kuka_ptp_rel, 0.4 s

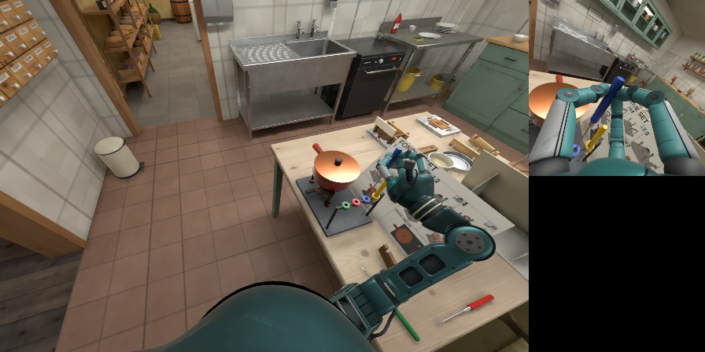R joints 56 33 102 91 -92 45, 552 -297 1186, 100 -6 -2, -6 -100 0, 7, tips 0 -21 152, 6 4 147, -6 4 147. Torso joints 665. Base. Head 9 49. Camera 107 12 1558, 65 10 -75, 15 -99 0

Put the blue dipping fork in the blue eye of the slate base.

PTP_REL {A1 0.00, A2 -1.89, A3 -1.55, A4 -0.15, A5 -0.08, A6 -3.44}
GRIP(3.5)
